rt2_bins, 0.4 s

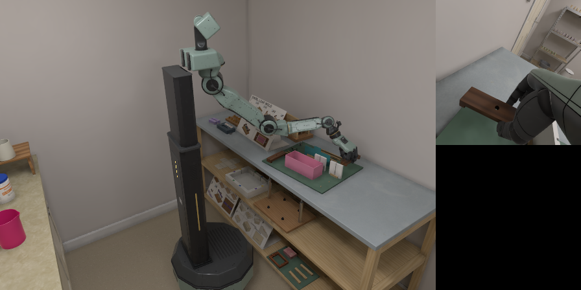R 761 -380 86, 20 1 -98, 21 -98 3, 20, tips 20 30 148, 20 83 150, 8 54 76, -14 52 68. Base. Camera -575 -1562 1080, 35 81 -47, 91 -42 -5

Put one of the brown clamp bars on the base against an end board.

0 131 196 166 129 126 121 244 128 128 128 128 128 128 128 128 128 128 128 128 128 128 128
